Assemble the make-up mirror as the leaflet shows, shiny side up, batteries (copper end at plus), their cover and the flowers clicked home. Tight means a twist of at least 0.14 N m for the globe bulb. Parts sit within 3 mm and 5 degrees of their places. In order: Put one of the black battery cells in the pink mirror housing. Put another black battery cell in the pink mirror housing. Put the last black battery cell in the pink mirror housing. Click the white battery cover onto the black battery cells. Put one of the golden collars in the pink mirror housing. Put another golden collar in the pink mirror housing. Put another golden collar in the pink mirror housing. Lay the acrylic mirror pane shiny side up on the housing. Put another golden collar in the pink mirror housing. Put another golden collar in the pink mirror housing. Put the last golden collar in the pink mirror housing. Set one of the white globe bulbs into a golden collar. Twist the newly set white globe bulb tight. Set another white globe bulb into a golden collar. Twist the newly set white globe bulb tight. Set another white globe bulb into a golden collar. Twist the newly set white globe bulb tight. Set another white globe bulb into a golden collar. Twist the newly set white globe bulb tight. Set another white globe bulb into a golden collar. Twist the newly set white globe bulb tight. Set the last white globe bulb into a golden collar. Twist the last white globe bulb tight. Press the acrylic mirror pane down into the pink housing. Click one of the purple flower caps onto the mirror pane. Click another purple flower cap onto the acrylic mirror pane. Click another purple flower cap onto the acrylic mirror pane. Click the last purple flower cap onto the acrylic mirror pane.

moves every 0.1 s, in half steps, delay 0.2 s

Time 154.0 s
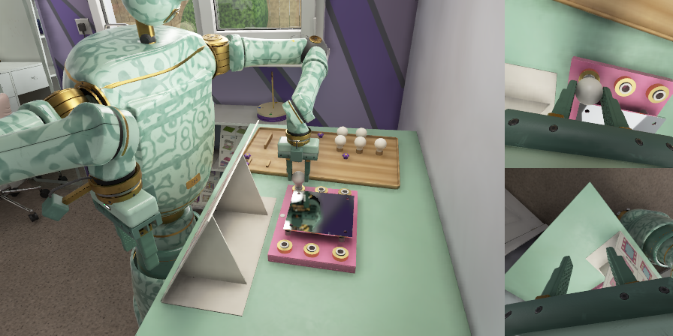C532 R449606358500600500427500568053e377561355 L524657479500600500596500474038e543581546

L500504500500582498500e504480490
L500504498498604498500
L500504498498612498500
L500504498498614498500e502476486
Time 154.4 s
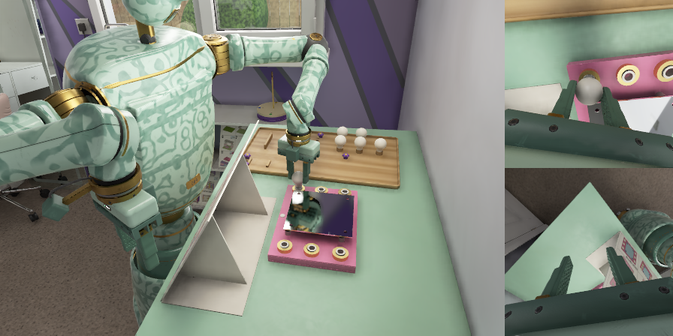C532 R449606358499600500427500568053e377561355 L524657479500600500576500435038e543579545

L500504498498618498500
L500504496496616498500e502472486
L500504496496616498500
L498504496496616498500
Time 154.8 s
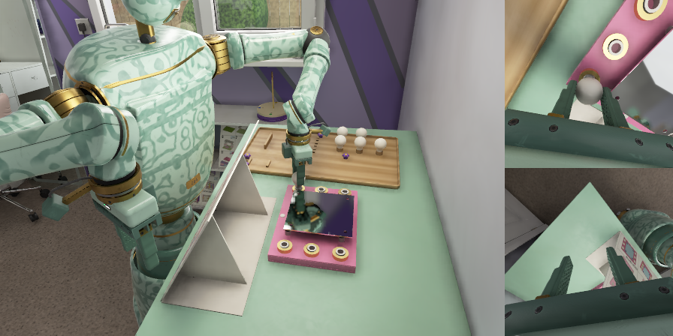C532 R449606358499600500427500568053e377561355 L524657479499600501504501400038e544574543

L498504496496618498500
L498504494496618498500e500474484
L498504494496616500500e500486492
L498504494496618500500e500498500
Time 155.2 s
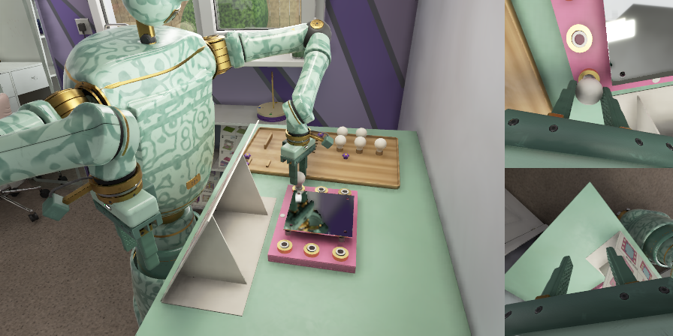C532 R449606358499600500427500568053e377561355 L524657480500600501429501430038e544568540

L498504494496616500500e500506502
L498504494496614500500
L498504494498596500500e500508498
L496504494498572500500
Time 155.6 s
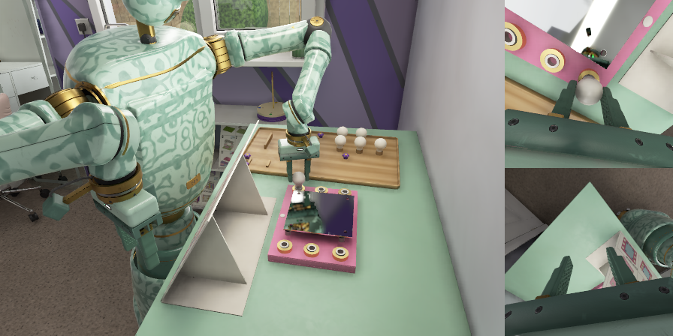C532 R449606358499600500427500568053e377561355 L524657480500600501400500505038e544566539

L496504494496542500500
hold
L496504494498504500500
hold
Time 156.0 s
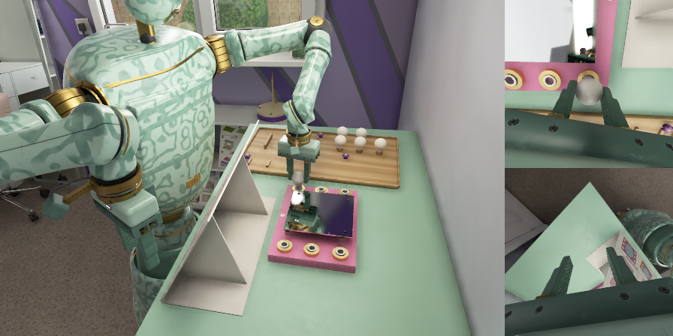C532 R449606358499600500427500568053e377561355 L524657480500600501412499547038e544565539

hold
L496502494498502500510
L496502494498498500509
L498500498498476500500
L500498502498448500500
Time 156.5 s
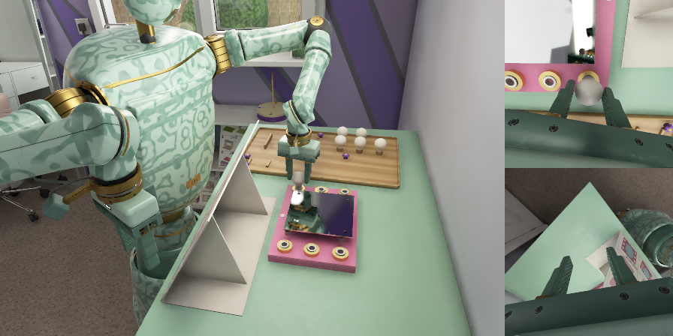C532 R449606358499600500427500568053e377561355 L524658479500600501412499547048e544565538

L500498502500418502500
L500500500500398502500
L500500500500388502500
L500500502500386500500
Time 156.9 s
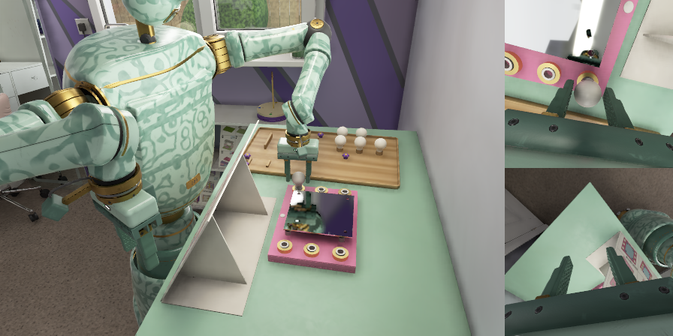C532 R449606358499600500427500568053e377561355 L524658479500600500401500514047e544568540

L500500502500384502500
L500500502500386502500e498522510
L500500502502386502500
L500498500502386502500
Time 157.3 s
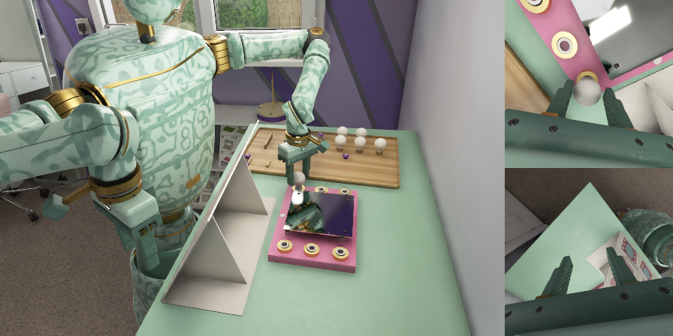C532 R449606358499600500427500568053e377561355 L524658479500600500422500437047e544575543

L500498500500386500500
L500500502500386500500
L500500502500386502500
L500500502500386502500e496522506
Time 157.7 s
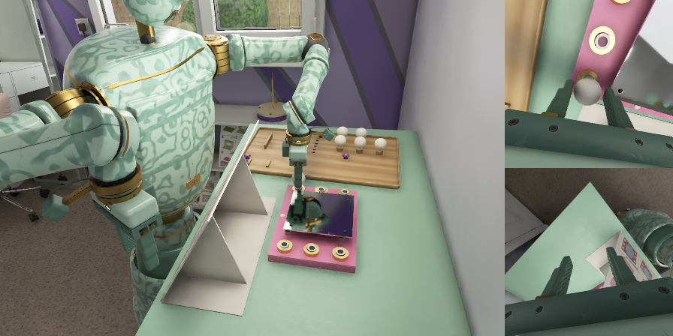C532 R449606358499600500427500568053e377561355 L524657479500600500494500400047e543580545

L500500502500386502500
L500500500500390502500
L500500500500406500500
L500500502502432500487
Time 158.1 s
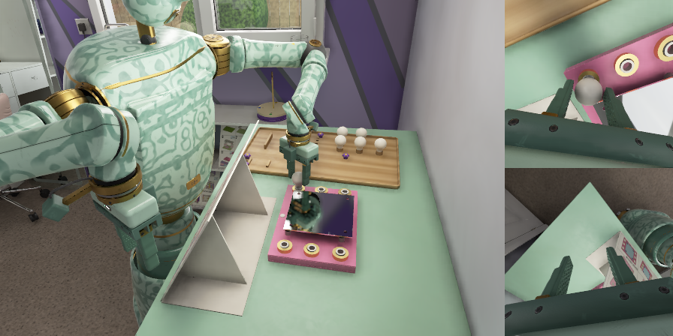C532 R449606358499600500427500568053e377562355 L524658479500600500570500429047e542585548

L498500502500462500500
L500500500500486500500
hold
L500500500500506500500
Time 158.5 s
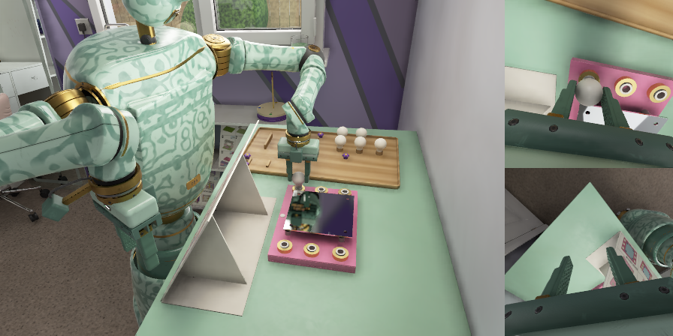C532 R449606358499600500427500568053e377562355 L524658479501600500596499473038e542589549

L500500500500526500500
L500500500500552500500
L500500498500580500500e506476494
L500500498500602498500
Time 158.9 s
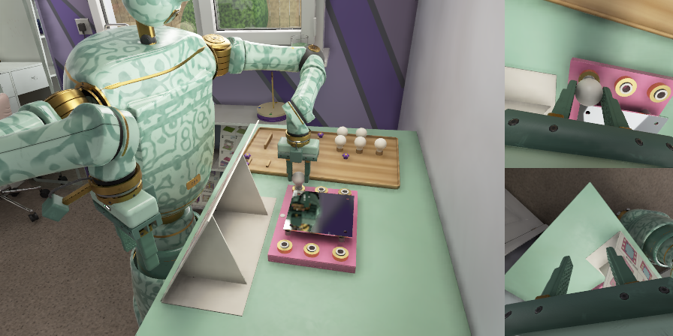C532 R449606358499600500427500568053e377562355 L524658479500600500594500467038e542589548

L498500498500614498500
L498500498500616498500
L498500498498614498500e504472490
L498500498498614500500
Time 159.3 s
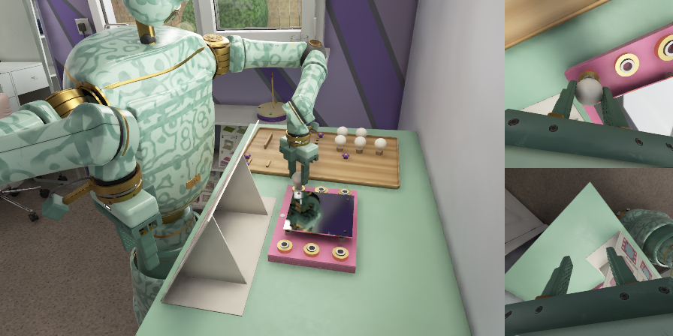C532 R449606358499600500427500568053e377561355 L524658479500600501552500415038e543584547

L498498498498616500500
L498498498498616498500
L498498496498616498500e504470488
L498498496498616498500
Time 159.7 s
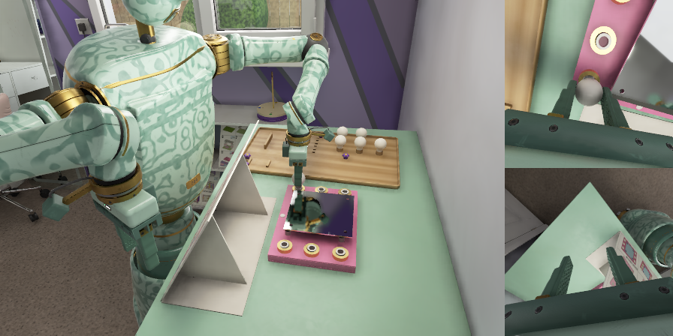C532 R449606358499600500427500568053e377561355 L524658479500600501472501404038e544578545

L498498496498614500500
L498498496498614500500
L498498496498614498500e502470484
L496498496498612498500
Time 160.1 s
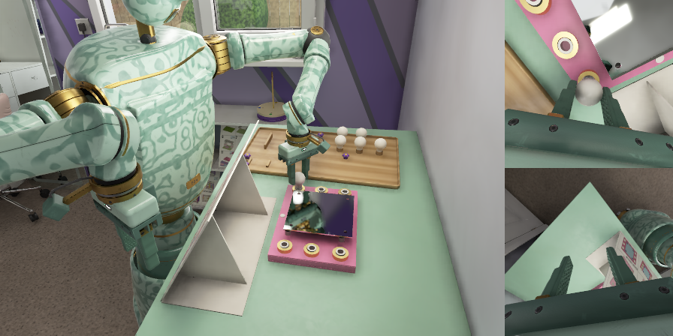C532 R449606358499600500427500568053e377561355 L524658479500600501410500456038e544573542

L496498496498594498500
L496498496498572498500
L498498496498540500500
L498498496498514500500
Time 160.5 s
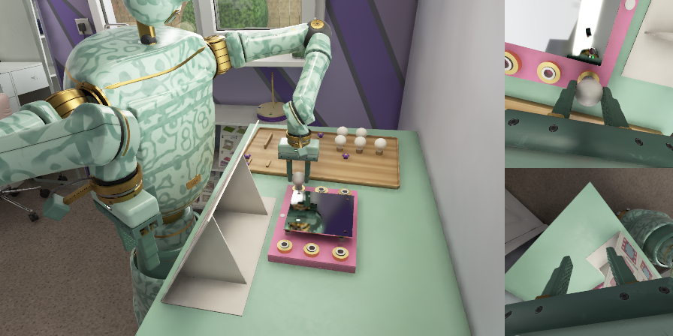C532 R449606358499600500427500568053e377562355 L524658480500600501405499531038e544567539

hold
hold
L500500500500500500500
hold
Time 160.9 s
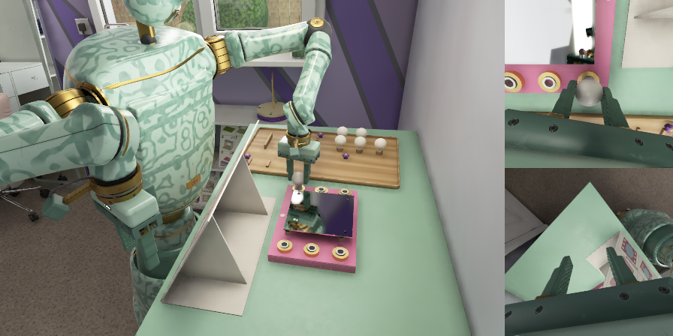C532 R449606358499600500427500568053e377562355 L524658480500600501412499548038e544566539

hold
hold
L500500500500500500500
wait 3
L500500500500500500510
L498500498498500500509
L498498496498498500500
